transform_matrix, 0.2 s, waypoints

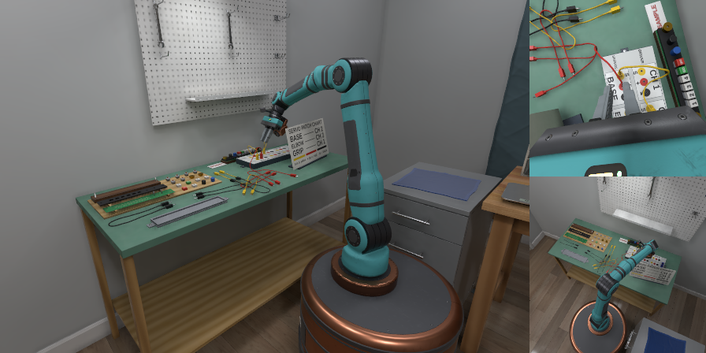R 732 -102 883, 8 51 -85, 100 -3 7, 19. Base. Camera -418 1000 1252, 68 -65 -34, -70 -72 -2
matrix: -0.005 0.997 0.076 0.732 0.857 -0.035 0.514 -0.102 0.515 0.068 -0.855 0.883; gripper: 0.019
base: 0.000 0.000 0.000

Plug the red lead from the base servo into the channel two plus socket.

matrix: 0.077 0.993 0.087 0.711 0.899 -0.107 0.424 -0.094 0.431 0.046 -0.901 0.951
